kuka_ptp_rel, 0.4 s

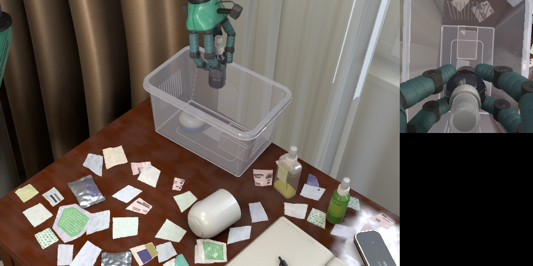R joints -88 47 67 -14 51 132, 126 665 233, 19 26 -95, 80 -60 0, 17, tips 19 -17 146, 18 16 146, -18 18 146, -18 -19 146. Torso joints 782. Camera 1154 497 1014, -71 10 -69, 9 99 5

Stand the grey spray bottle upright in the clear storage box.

PTP_REL {A1 0.40, A2 4.38, A3 2.13, A4 -0.17, A5 -5.65, A6 0.93}
GRIP(2.5)
